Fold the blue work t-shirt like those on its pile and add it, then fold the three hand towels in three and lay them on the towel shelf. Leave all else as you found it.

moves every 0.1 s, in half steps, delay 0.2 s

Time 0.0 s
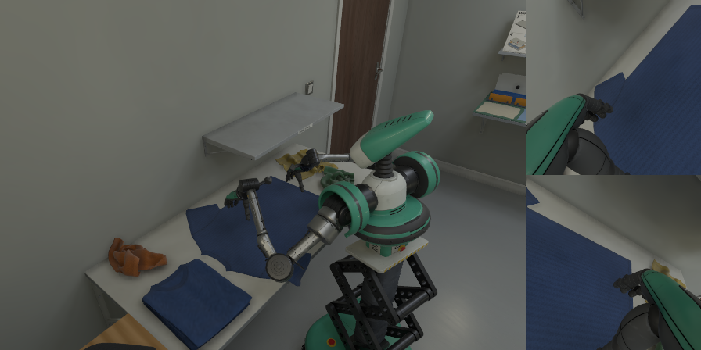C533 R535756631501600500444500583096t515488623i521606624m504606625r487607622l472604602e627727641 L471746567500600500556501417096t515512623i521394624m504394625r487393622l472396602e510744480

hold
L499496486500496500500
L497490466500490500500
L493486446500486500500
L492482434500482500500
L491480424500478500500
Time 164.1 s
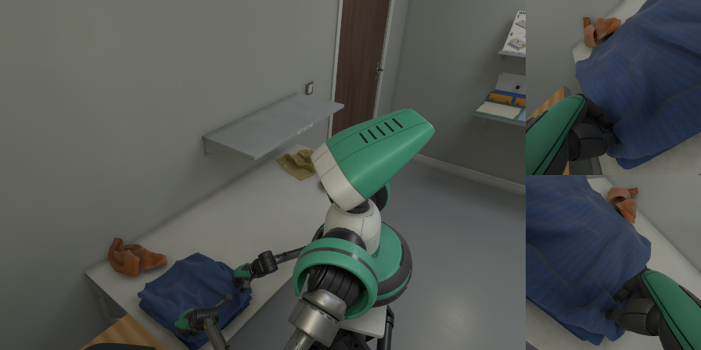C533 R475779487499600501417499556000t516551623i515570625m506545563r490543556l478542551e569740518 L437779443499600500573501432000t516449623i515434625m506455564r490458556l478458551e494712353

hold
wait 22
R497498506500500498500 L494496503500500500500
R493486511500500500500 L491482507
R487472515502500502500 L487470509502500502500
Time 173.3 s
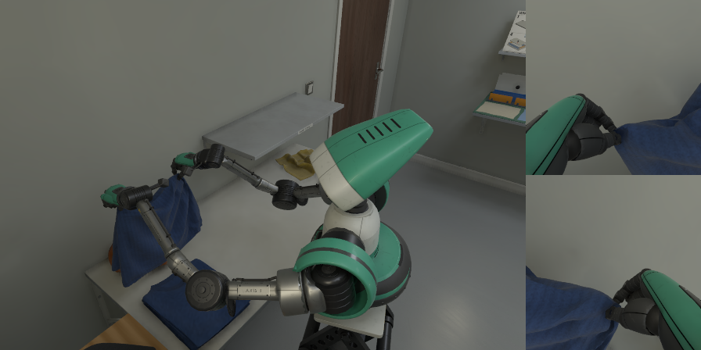C533 R420682533466591523424459551000t516551623i514569625m506546563r490543556l478542551e517702533 L382682488470591527567540438000t516449623i515434625m506455564r490458556l478458551e464680402

hold
hold
hold
hold
hold
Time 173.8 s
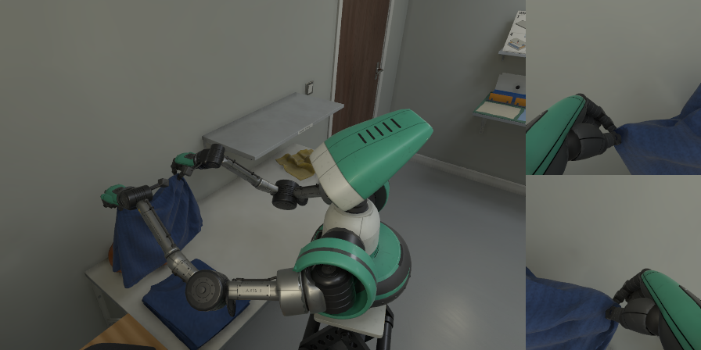C533 R420682533466591523424459551000t516551623i514569625m506546563r490543556l478542551e517702533 L382682488470591527567540438000t516449623i515434625m506455564r490458556l478458551e464680402

hold
hold
R500498502498500498500 L500500500500500498500
R500500502497500494500 L498500500498500496500
R498502504495500492500 L494500501493500493500
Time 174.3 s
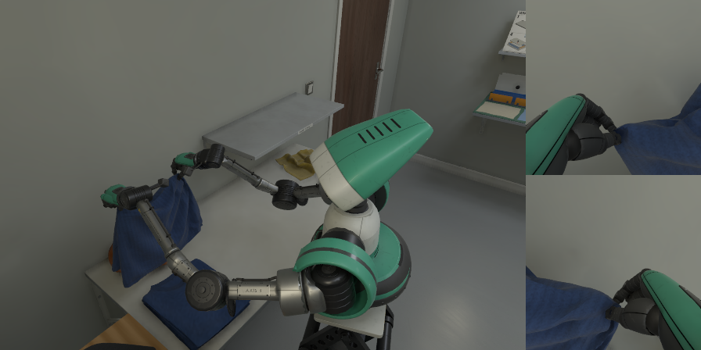C533 R420682533466591522424459551000t516551623i514569625m506546563r490543556l478542551e517702533 L382682488470592527567540438000t516449623i515434625m506455564r490458556l478458551e464680402

R498502504493500491500 L492502499491500491500
R499502506493500489500 L492504499491500491500
R499502508493500489500e493478507 L492502501491500491500
R499504508493500489500e495474512 L492502499491500491500
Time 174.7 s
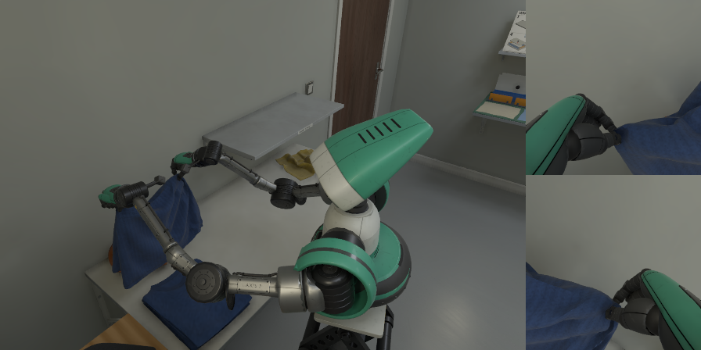C533 R420682534472594519422466552000t516551623i514569625m506546563r490543556l478542551e516701532 L380682488475594523569534436000t516449623i515434625m506455564r490458556l478458551e464677405

R499502508493500489500e495474510 L492500499491500491500
R499502506491500491500e492480503 L492502501491500491500
R499502506493500491500 L492502501491500491500
R498502504493500493500 L494502499491498493500
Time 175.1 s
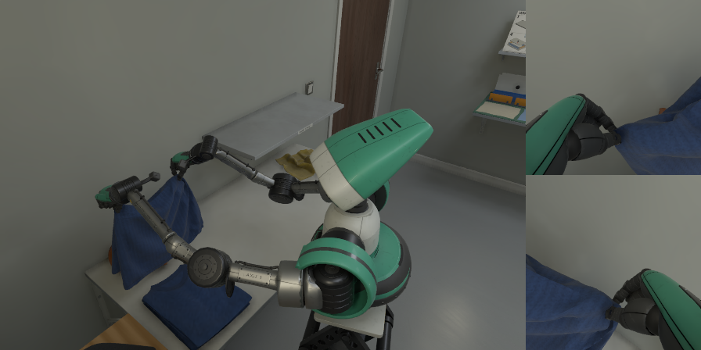C533 R420683535480597514419476554000t516551623i514569625m506546563r490543556l478542551e515696534 L379683488482597517571524434000t516449623i515434625m506455564r490458556l478458551e465671411

R498500502495500494500 L496500498493498495500
R500500502498500496500
hold
hold
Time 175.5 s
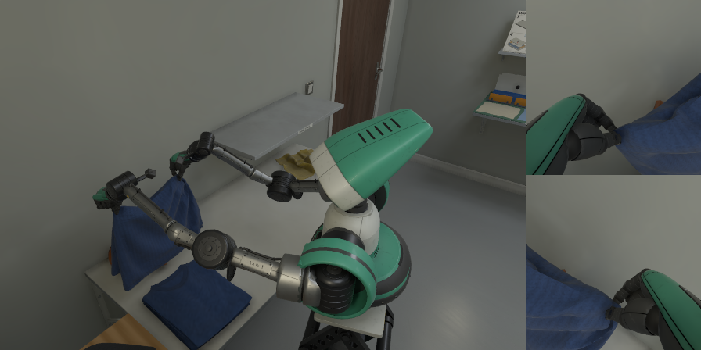C533 R419684536485598510418482555000t516551624i514569625m506546563r490543556l478542551e513693533 L378684488488599512573517433000t516449623i515434625m506455564r490458556l478458551e467664419

hold
hold
hold
hold
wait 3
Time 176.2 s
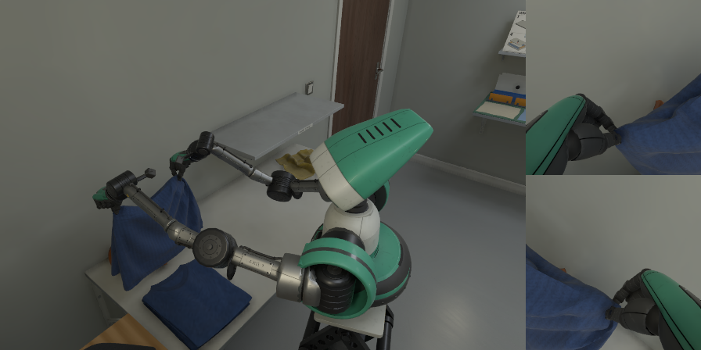C533 R419684536486598510418483555000t516551624i514569625m506546563r490543556l478542551e513693533 L378684488487598512573517433000t516449623i515434625m506455564r490458556l478458551e468663420

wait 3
R496506502502500504500 L496506502502500504500
R493516507507500507500 L490516505507500507500
R493524507509500511500 L488524505509500511500
R492526505509500513500 L490526503511500511500
R496528500507500511500 L496528500511500509500
R504528498505500510500 L504528498509502507500
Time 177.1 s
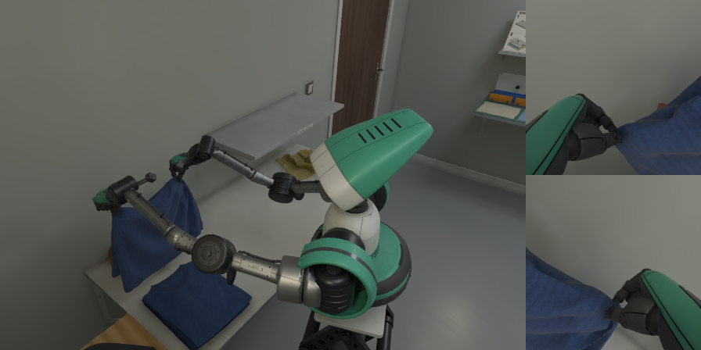C533 R418687538481597513419477554000t516551624i514569625m506546563r490543556l478542551e515696534 L376687489483597515572523434000t516449623i515434625m506455564r490458556l478458551e466668417

R511530491 L513530491505502506500
R519532484502500502500 L519532484
R524532480 L524534480e498538450
R528534477 L528534477
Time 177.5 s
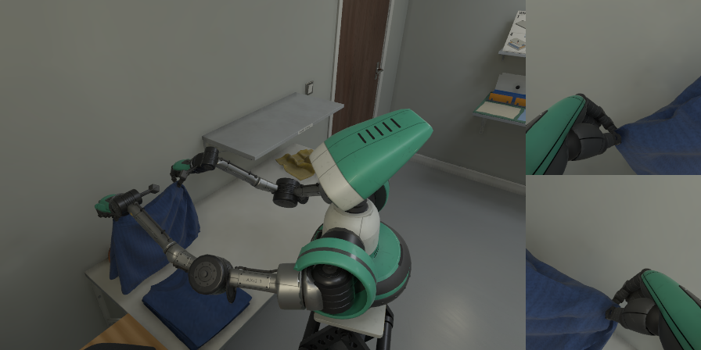C533 R418694537475595517421470553000t516551623i514569625m506546563r490543556l478542551e520704535 L376694488477595521570531435000t516449623i515434625m506455564r490458556l478458551e465680407

R530534477 L530536475500500498500
R528534477 L530534477
R528536477498500498500 L530536477498500498500
R530538475 L530538475498500496500
